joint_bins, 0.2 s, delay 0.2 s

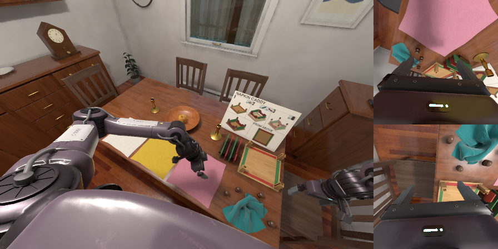R joints 61 78 -82 97 -71 -8 108, 397 -432 182, 0 0 -100, 0 100 0, 110. L joints 60 44 -89 116 -53 -26 79, 383 27 186, 17 -39 -91, 92 39 1, 110. Torso joints 847. Base. Head 20 50. Camera 118 21 804, 61 22 -76, 34 -94 0

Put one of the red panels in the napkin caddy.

127 132 128 132 130 128 128 255 128 128 128 131 127 125 130 255 128 155 136 134 128 128
